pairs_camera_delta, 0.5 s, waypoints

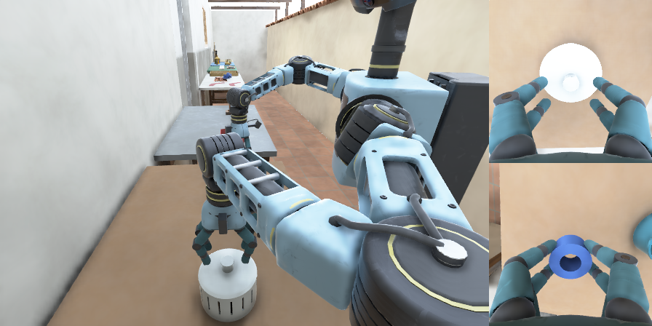R -21 -34 945, 0 89 45, 40 42 -82, 35, tips 19 -26 130, 19 25 131, -19 30 131, -19 -28 131. L -38 183 496, 1 89 45, 100 -3 3, 62, tips 19 39 131, 19 -40 131, -19 -39 131, -19 38 131. Base. Camera 525, -1 -89 -45

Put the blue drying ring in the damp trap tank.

R: position x=+75 y=+41 z=-185 rotation rx=-0.4 ry=-32.9 rz=-17.0 grip=-14 thumb thumb_x=+0 thumb_y=+9 thumb_z=-2 index index_x=+0 index_y=-14 index_z=-4 middle middle_x=+0 middle_y=-16 middle_z=-4 ring ring_x=+0 ring_y=+15 ring_z=-4 | L: position x=+0 y=+0 z=+0 rotation rx=+0.0 ry=+0.0 rz=+0.0 thumb thumb_x=+1 thumb_y=+0 thumb_z=+0 index index_x=+0 index_y=+0 index_z=+0 middle middle_x=+0 middle_y=+0 middle_z=+0 ring ring_x=+0 ring_y=+0 ring_z=+0 | base forward=+0 left=+0 turn_left=+0.0
